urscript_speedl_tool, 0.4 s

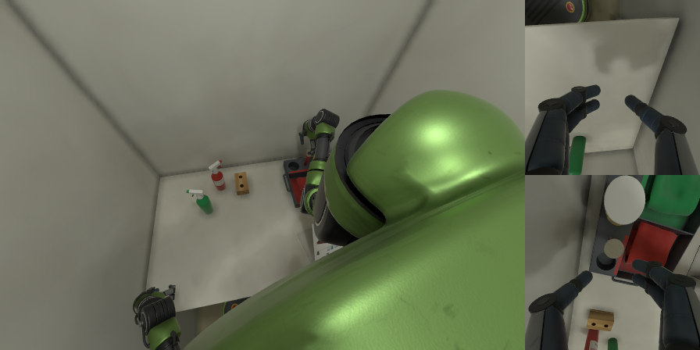R 230 759 658, 3 100 -2, 51 -3 -86, 56, tips 0 -37 145, 12 35 147, -12 35 147. L -396 889 21, -11 95 30, -99 -10 -4, 34, tips 0 26 146, 12 -25 146, -12 -25 147. Base. Head -38 57. Camera 1781, 0 84 54, 100 0 0

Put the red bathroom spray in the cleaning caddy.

speedl(in_tool([-0.249, -0.088, -0.030, 0.01, 0.01, -0.37]), a=5) # right
rq_move(141) # right
set_thumb([0.000, 0.000, 0.000]) # right
set_index([0.000, 0.000, 0.000]) # right
set_middle([0.000, 0.000, 0.000]) # right
speedl(in_tool([0.000, 0.001, 0.000, 0.00, 0.00, 0.00]), a=5) # left
rq_move(186) # left
set_thumb([0.000, 0.000, 0.000]) # left
set_index([0.000, 0.000, 0.000]) # left
set_middle([0.000, 0.000, 0.000]) # left
set_base([0.000, 0.000, 0.000])
set_head([0.00, 0.00])
